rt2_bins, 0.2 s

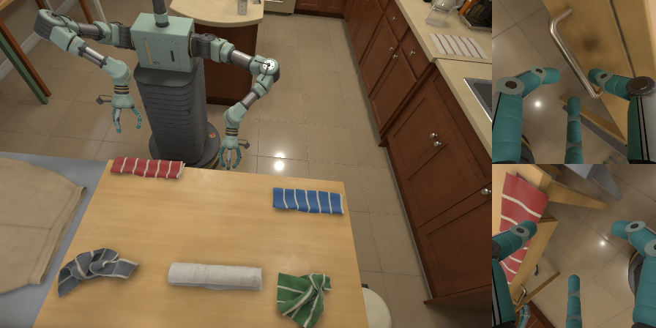R 500 -93 925, 53 0 -85, -85 0 -53, 96, tips 0 -56 147, 49 28 147, -49 28 147. L 573 395 802, 64 0 -77, 77 0 64, 39, tips 0 28 146, 24 -14 146, -24 -14 147. Base. Camera 1295 458 1848, -58 2 -82, -7 99 7

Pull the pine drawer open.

0 128 128 128 128 128 128 83 128 128 128 128 128 128 128 128 128 136 128 118 128 128 128 184 128 128 128 128 128 128 128 128 128 128 128 128
